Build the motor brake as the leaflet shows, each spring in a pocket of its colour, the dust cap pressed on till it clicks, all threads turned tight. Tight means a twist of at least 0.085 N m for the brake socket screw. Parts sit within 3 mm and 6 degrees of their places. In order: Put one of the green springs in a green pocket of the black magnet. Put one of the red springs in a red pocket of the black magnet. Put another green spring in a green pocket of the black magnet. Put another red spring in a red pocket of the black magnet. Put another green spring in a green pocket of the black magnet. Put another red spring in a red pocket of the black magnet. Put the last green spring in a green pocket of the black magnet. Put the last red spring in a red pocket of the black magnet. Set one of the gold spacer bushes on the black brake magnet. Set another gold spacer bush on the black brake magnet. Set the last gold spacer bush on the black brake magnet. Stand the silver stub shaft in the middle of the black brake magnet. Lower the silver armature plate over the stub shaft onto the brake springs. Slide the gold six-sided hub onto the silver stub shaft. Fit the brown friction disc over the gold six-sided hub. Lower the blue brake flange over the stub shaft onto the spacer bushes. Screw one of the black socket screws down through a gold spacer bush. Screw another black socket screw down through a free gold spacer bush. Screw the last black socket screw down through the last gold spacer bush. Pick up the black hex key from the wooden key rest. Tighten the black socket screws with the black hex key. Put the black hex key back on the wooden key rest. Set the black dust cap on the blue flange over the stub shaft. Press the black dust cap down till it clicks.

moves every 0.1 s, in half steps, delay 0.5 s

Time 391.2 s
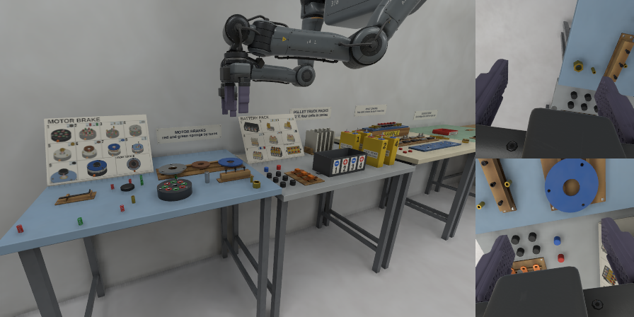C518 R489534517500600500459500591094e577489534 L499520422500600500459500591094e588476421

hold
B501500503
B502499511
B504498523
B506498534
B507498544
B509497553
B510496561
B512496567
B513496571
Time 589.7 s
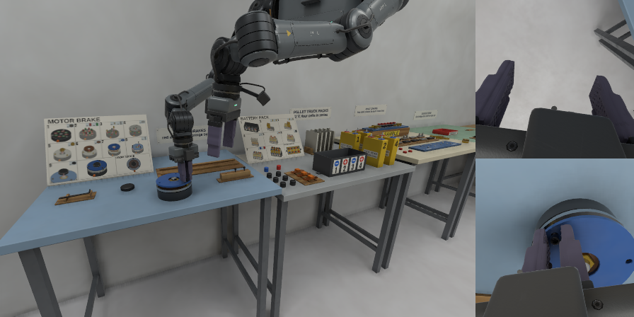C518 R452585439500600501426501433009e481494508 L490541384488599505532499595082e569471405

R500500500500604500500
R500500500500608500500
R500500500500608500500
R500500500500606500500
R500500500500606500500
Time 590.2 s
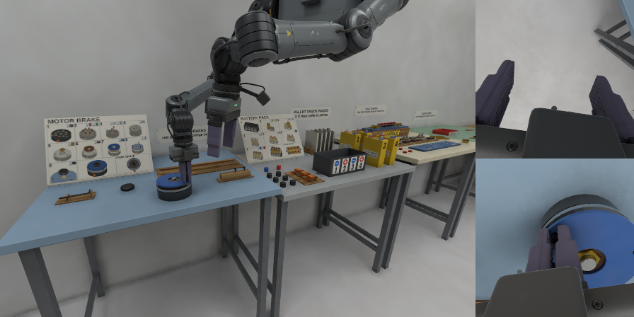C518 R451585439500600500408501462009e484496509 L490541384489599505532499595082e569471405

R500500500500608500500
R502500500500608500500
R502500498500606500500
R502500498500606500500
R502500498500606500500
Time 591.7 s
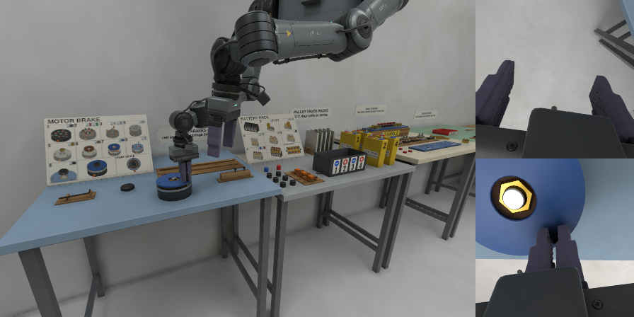C518 R451585440500600501591499541009e510504501 L490541384488599505532499595082e569471405

R498500498500606502500
R498500498502606502500e501476458
R498500498500606500500
R498500498500598500508
R498500498500560500500
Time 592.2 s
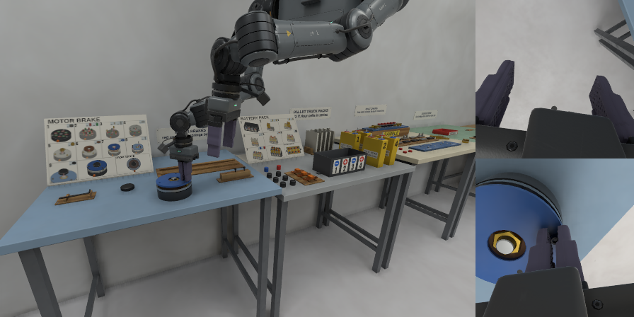C518 R452585440501600500582499442009e513500491 L490541384488599505532499595082e569471405

R498500498500520502500
hold
R500500498500492500500
R498500500500452500500e498514520
R498500500500412500500
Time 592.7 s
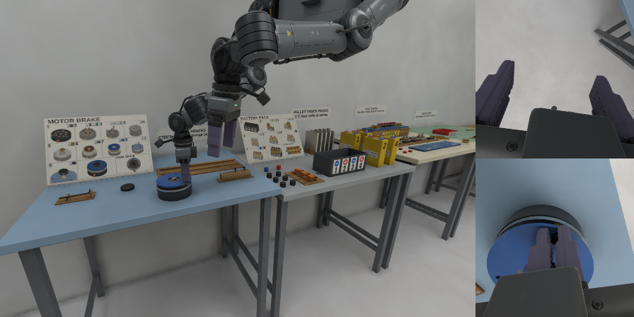C518 R452585440501600500508500400011e513494481 L490541384488599505532499595082e569471405

R502500502500396500500
R500500500500392500500e498526546
R500500500500392500500
R500500502498394498500
R500500498498394498500
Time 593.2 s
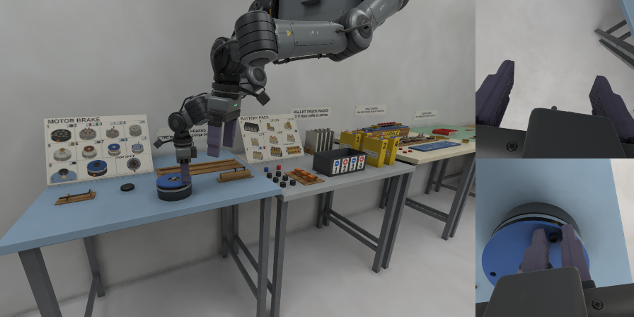C518 R451585439500600501540500408017e513496484 L490541384488599505532499595082e569471405

R500500500498394500500
R500500500498394500500
R500500500500394500500
R500500500500394498500
R498500500498394498500
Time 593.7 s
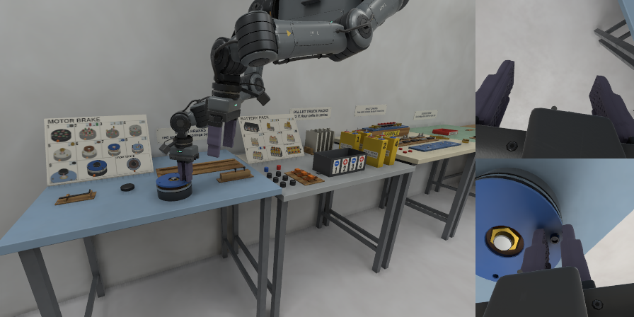C518 R451585439500600501599500488017e512502496 L490541384488599505532499595082e569471405

R498500500498394500500e479504528
R502500500500394500500
R500500502500394498500
R498500498498394498500
R498500498498394498500
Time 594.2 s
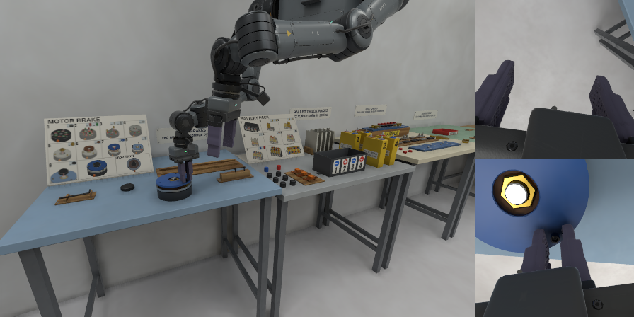C518 R451585439500600501561499579017e509505504 L490541384488599505532499595082e569471405

R502500500500394498500
R500500500500394500500
R500500500498394500500
R500500500498394498500
R500500500500394498500
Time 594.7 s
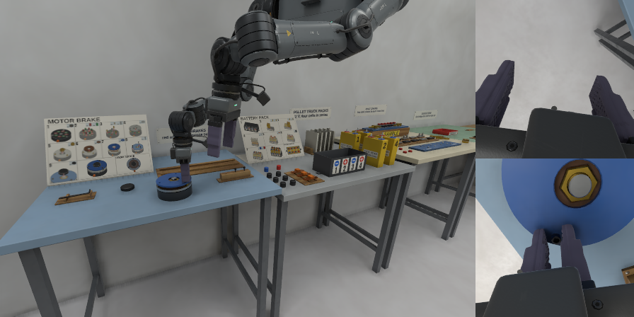C518 R451585439500600501463500593017e501504509 L490541384488599505532499595082e569471405

R498498500500394498500
R500500500500394498500
R500500500500394500500
R500500500500402500500
R500500500500440498500
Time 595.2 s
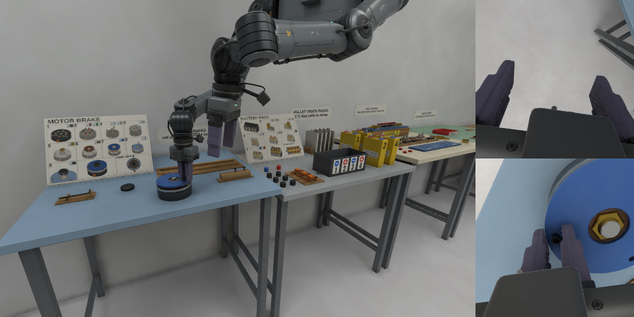C518 R452585439500600500401500515017e491500510 L490541384488599505532499595082e569471406

R500500500500480498500
hold
hold
hold
R502500500500500500490
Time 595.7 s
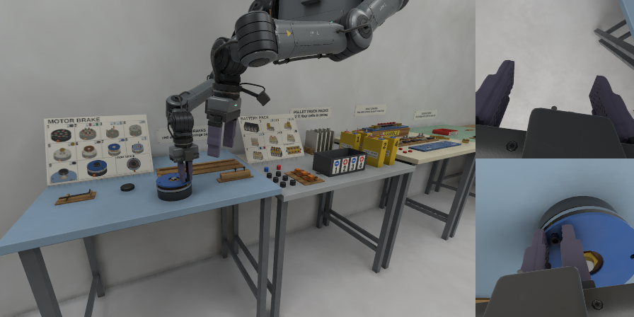C518 R451585439500600501425501434017e481494508 L490541384488599505532499595082e569471406

hold
hold
hold
hold
hold
R500500500500508500500
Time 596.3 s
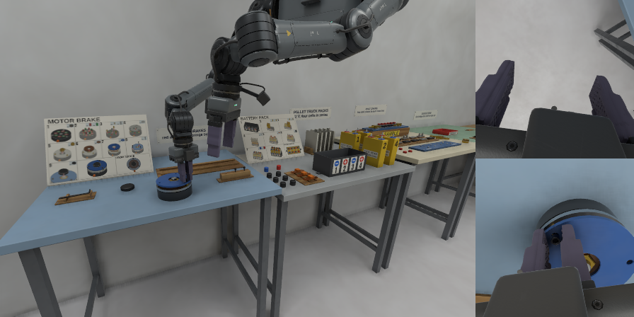C518 R452585439501600501426501433017e481494508 L490541384488599505532499595082e569471405

R500500500500546500500
R500500500500588500500
R500500500500604502500
R500500500500606500500
R502500500500608500500
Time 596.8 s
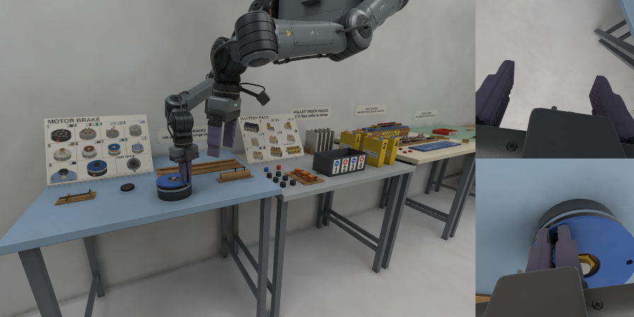C518 R452585439500600500425501434009e481494508 L490540384488599505532499595082e569471405

R502500500500608500500
R502500500500608500500
R502500500500606500500
R502500500500606498500
R502500500500608498500
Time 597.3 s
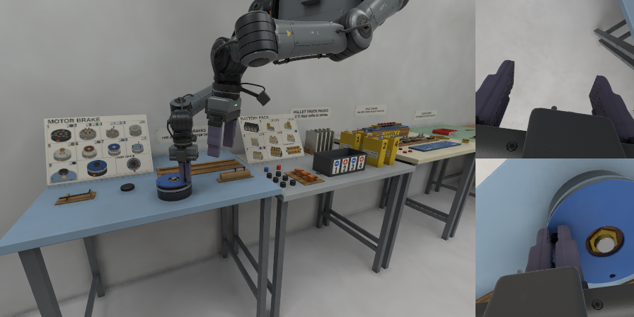C518 R451585439500600500403500523009e491500510 L490540384488599505532499595082e569471405

R502500498500608500500
R502500498500606500500
R502500498500606500500
R502500498500608500500
R502500498500608500500
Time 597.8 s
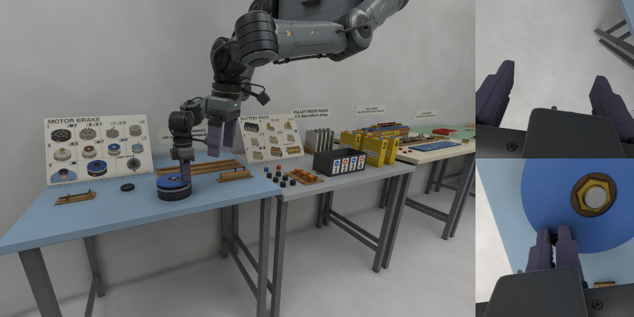C518 R451585440500600500470500595009e502504509 L490540384488599505532499595082e569471405

R502500498500606500500
R502500498500606500500e513496477
R502500498498608500500
R500500498498608500500
R500500498500606500500
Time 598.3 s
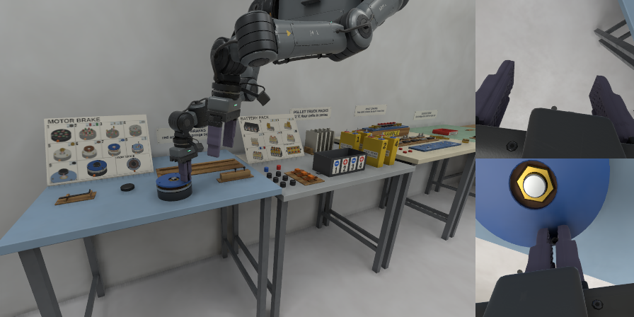C518 R451585440500600501567499574009e509505504 L490541384488599505532499595082e569471405

R500500496502606500500
R500500496500608502500e505480458
R500500498500608502500
R498500498500606500500
R498500498500606500500
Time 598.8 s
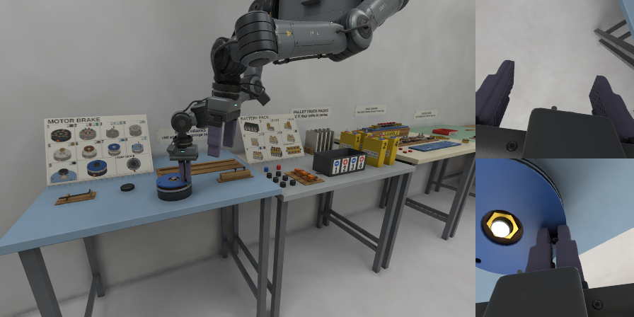C518 R451585440501600500598499481009e512502496 L490541384488599505532499595082e569471405

R498500498500600502508e502478464
R500500498500560502500
R500500498500520500500
hold
hold
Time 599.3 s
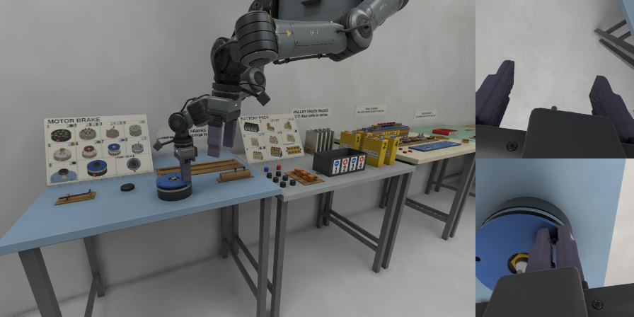C518 R452585440501600500533500406009e513496484 L490541384488599505532499595082e569471406

hold
R498500500500492500500
R498500500500454500500
R500500502500412500500
R500500502500394500500e501528544
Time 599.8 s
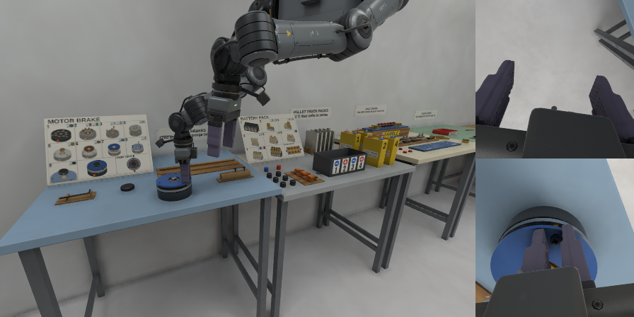C518 R452585439501600500506500400017e513494481 L490541384488599505532499595082e569471405

R500500500500392500500
R500500500498394500500
R500500500498394498500
R500500500500394498500
R500500500498394500500e491516543
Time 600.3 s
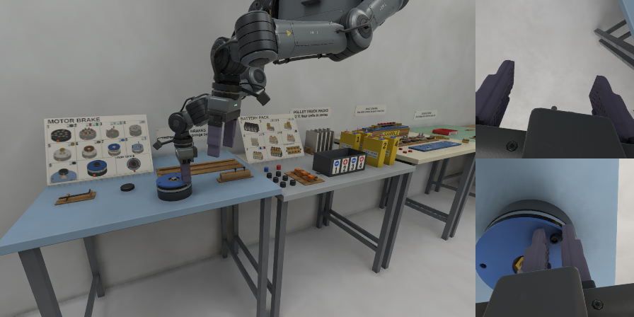C518 R451585439500600501559500419017e513498487 L490541384488599505532499595082e569471405

R500500500498394500500
R500500502498394500500
R500500498498394498500
R500500498500394498500
R500500500500394500500
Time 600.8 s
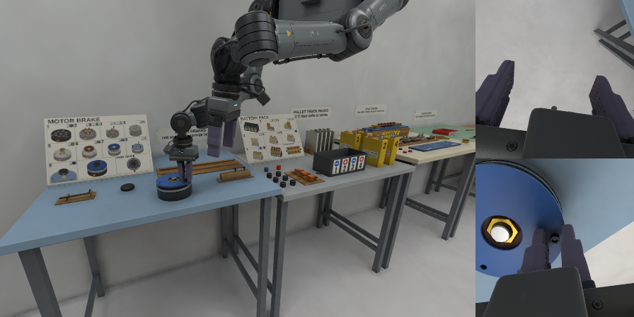C518 R452585439500600501600500509017e511503498 L490540384488599505532499595082e569471405

R500500500498394500500
R500500502498394498500
R498500500500394498500
R498500498500394500500
R500500500498394498500e463492510
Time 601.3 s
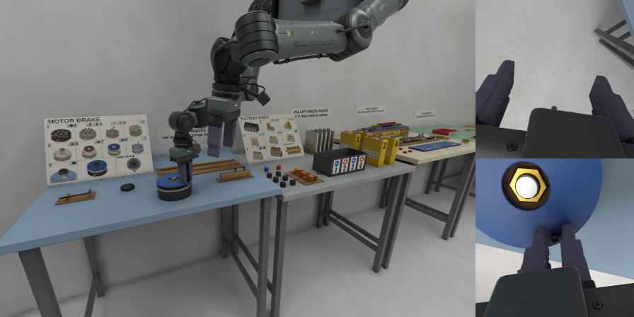C518 R452585439500600501543499590017e507505506 L490541384488599505532499595082e569471406

R502500500498394498500
R498498500500394500500
R500500498500394498500
R500500500500394498500
R500500500500394498500
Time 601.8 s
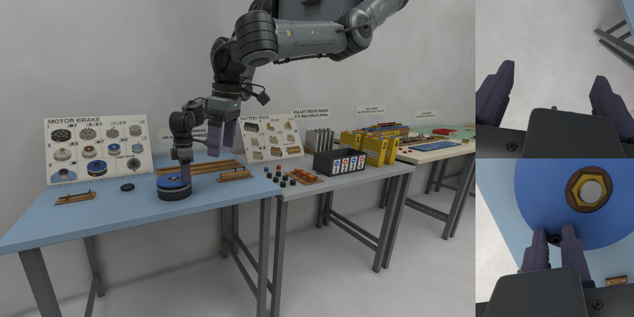C518 R452585439500600500444500583017e499503509 L490541384489599505532499595082e569471405

R500500500500394498500
R498498500498394498500
R500500502498402500500
R500500502500440500500
hold
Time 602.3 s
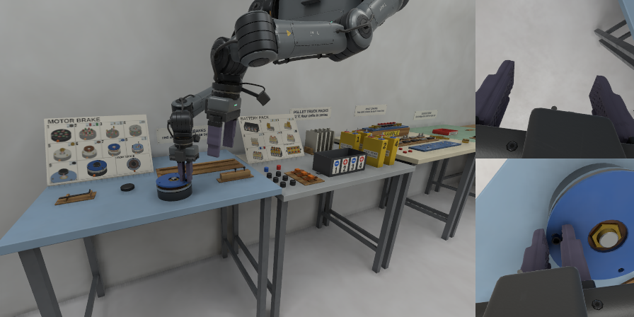C518 R452585439500600501400500495017e488498509 L490541384488599505532499595082e569471405

R500500498500498500500
hold
hold
hold
R500500498500500500490
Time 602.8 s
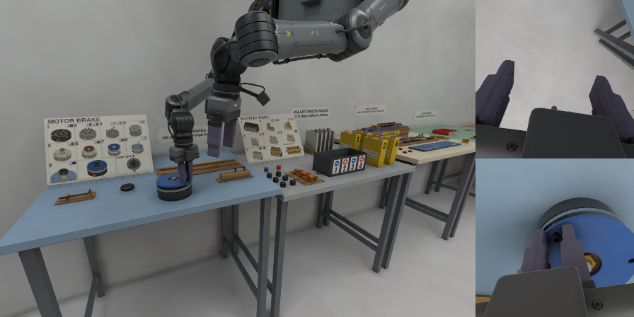C518 R451585440500600500426500433017e480494508 L490541384488599505532499595082e569471405

hold
hold
hold
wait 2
R500498500500508500500
R500500500500546500500
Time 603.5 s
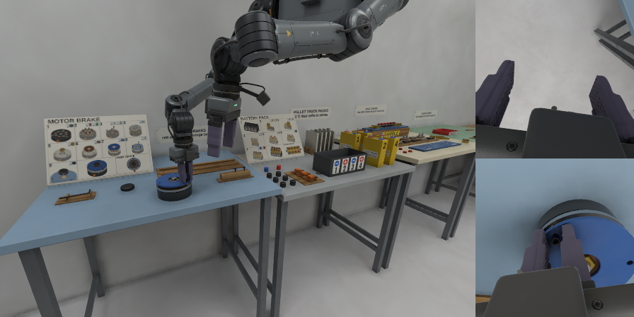C518 R452585439500600500426500433015e480494508 L490541384488599505532499595082e569471405

R500500500500586500500
R500500500500604500500
R500500500500608500497
R502500500500608500504
R502500500500608500500
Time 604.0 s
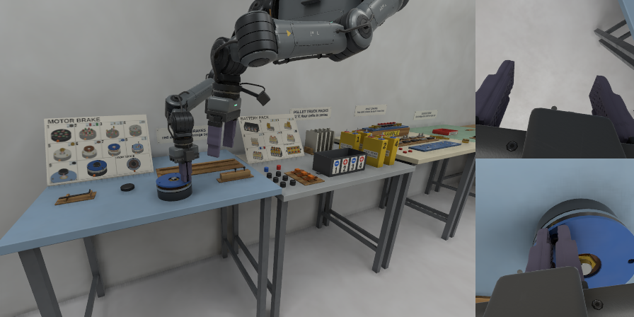C518 R452585439500600500417500445009e482495508 L490541384488599505532499595082e569471405

R502500500500608500500
R502500500500606500500
R502500498500606498500
R502500498500608498500
R502500498500608500500
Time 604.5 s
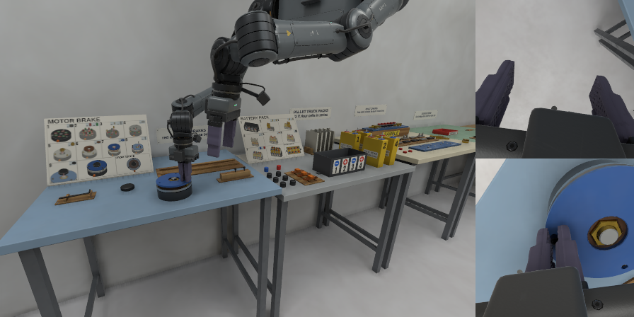C518 R451585439500600500409500542009e493501510 L490540384488599505532499595082e569471405

R502500498498608500500
R502500498498608500500
R502500498500606500500
R502500498500606500500
R502500496500608500500
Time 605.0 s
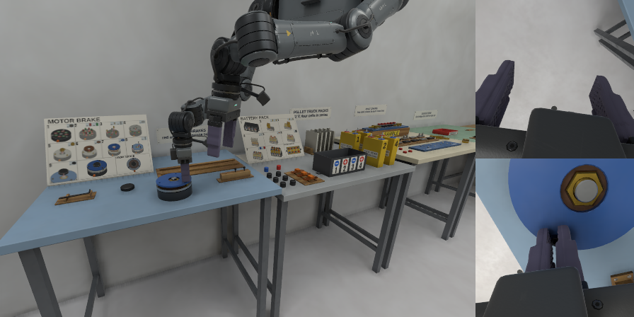C518 R451585440500600501490499600009e503504508 L490541384488599505532499595082e569471406

R502500496500608500500
R502500496500608500500
R502500496500608502500e512490469
R500500496500606502500
R500500496498606500500
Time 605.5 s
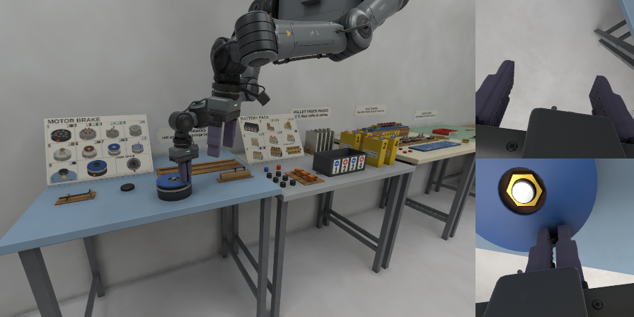C518 R451585440500600501581499559009e509504503 L490541384488599505532499595082e569471405

R500500496498608500500
R500500496500608502500e505478458
R500500496500606502500
R498500498500606500500
R500500498500600500510
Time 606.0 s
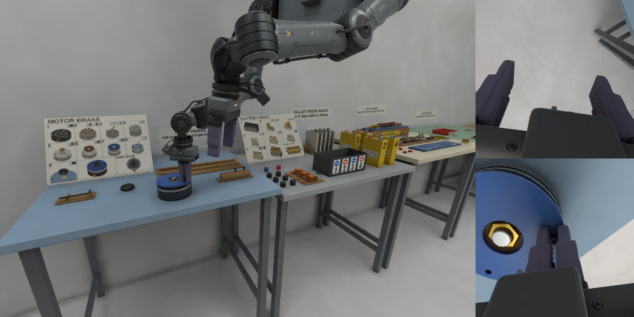C518 R451585440500600500592500461009e513501493 L490541384488599505532499595082e569471406

R500500498500562500508
R500500498500520500500
hold
hold
hold
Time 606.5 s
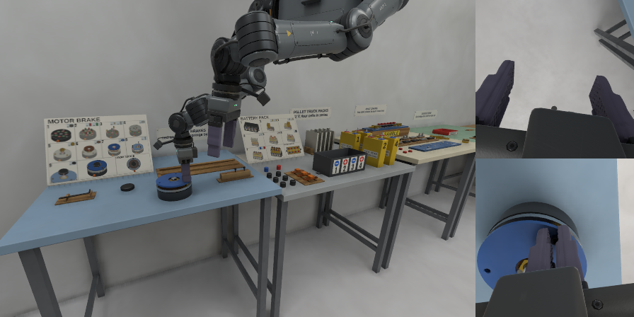C518 R452586440500600500516500401009e513494482 L490541384488599505532499595082e569471406

R498498500500492500500
R498498500500454500500e502516520
R498500500500414500500
R502502502500396500500
R500500500498392500500e498526546
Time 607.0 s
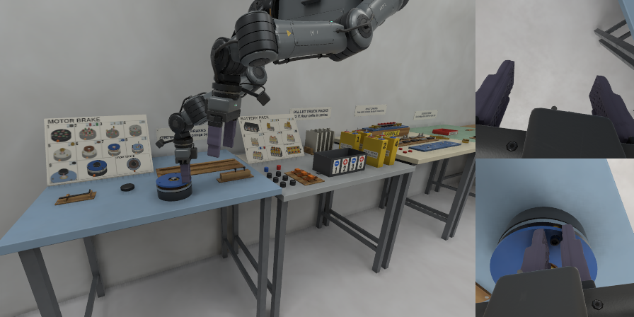C518 R452586439501600500507500400017e513493481 L490541384488599505532499595082e569471406

R500500500498392500500
R500502502500394500500
R500500498500394500500
R500500498498394498500
R500500502498394498500
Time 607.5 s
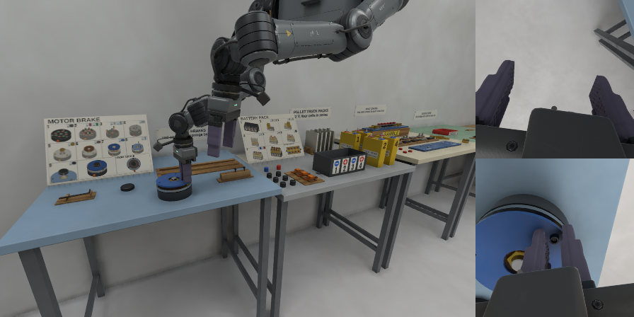C518 R452585439500600500574500433017e513499489 L490540384488599505532499595082e569471405

R498500502498394500500
R500500500500394500500
R500500498500394500500
R500500500498394498500e479504526
R500500500498394498500
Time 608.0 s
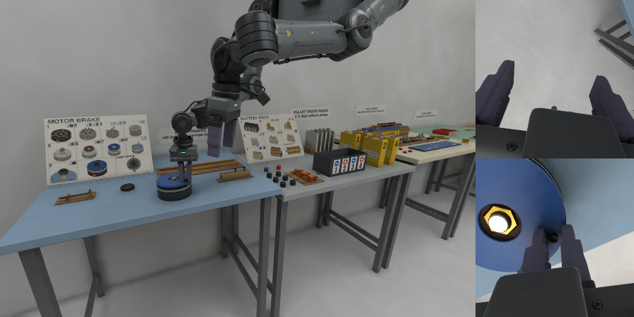C518 R452585439500600501596500529017e511503500 L490541384488599505532499595082e569471405

R498500502500394498500
R500500498500394498500
R500500498498394498500
R500500500498394500500
R500500500498394500500
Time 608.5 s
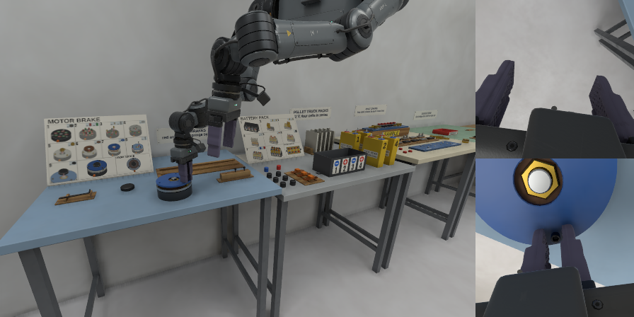C518 R452585439500600500523500597017e506505507 L490541384488599505532499595082e569471405

R500500500500394498500
R498500500500394498500
R498500500500394498500
R500500500500394500500
R500498500498394500500
